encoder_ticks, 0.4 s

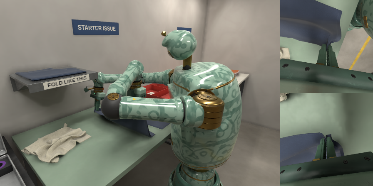R joints 89 42 -72 75 114 -102 13, 634 -282 85, 13 15 -98, 76 -66 0, 5. L joints 103 3 -74 110 146 -133 27, 352 -43 193, 0 1 -100, -76 65 1, 4. Torso joints 236. Base. Camera 309 753 554, 2 -95 -32, -100 -2 -1
3063,2531,1231,2896,3341,882,2193,5,3221,2078,1208,3298,3705,532,2351,4,236,0,0,2048

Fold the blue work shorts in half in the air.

3064,2535,1233,2900,3341,882,2193,4,3236,2069,1210,3291,3716,538,2354,6,236,0,0,2048
